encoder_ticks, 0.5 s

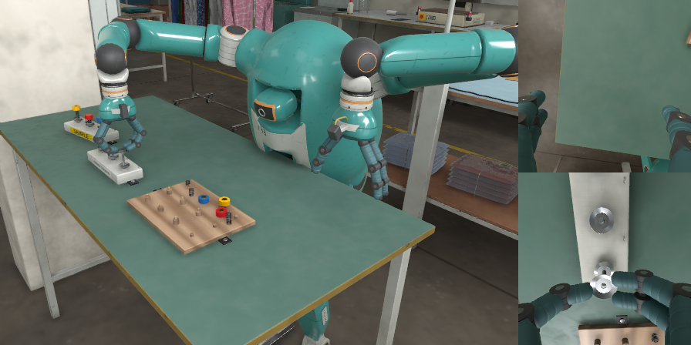R joints 103 68 -75 102 97 -86 -116, 505 -206 74, 0 1 -100, -99 13 0, 18, tips 0 -20 130, 12 15 131, -12 15 131. L joints 86 111 -56 128 -70 87 -48, 352 361 139, 0 0 -100, 0 -100 0, 126, tips 0 75 145, 12 -74 147, -12 -74 147. Torso joints 427. Camera 1068 763 531, -67 -60 -43, -67 74 2
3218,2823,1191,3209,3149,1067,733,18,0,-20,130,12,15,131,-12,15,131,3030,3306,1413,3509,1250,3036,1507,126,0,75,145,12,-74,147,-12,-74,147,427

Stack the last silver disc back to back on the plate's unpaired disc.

3194,2813,1165,3210,3125,1105,736,14,0,-17,129,12,13,130,-12,12,130,3027,3304,1411,3509,1247,3033,1507,126,0,75,145,12,-74,147,-12,-74,147,429
